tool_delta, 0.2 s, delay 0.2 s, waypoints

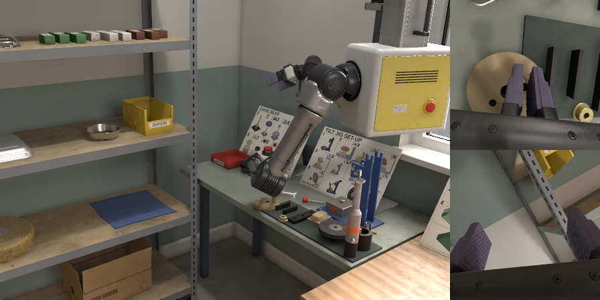R 222 385 1969, -80 49 35, -55 -35 -76, 94. L 224 828 1838, 52 82 22, 53 -11 -84, 9. Base. Camera 888, 1 33 94, 100 -2 0

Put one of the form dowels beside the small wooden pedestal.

R501500500500500500500 L495502509501503501491 B500500500
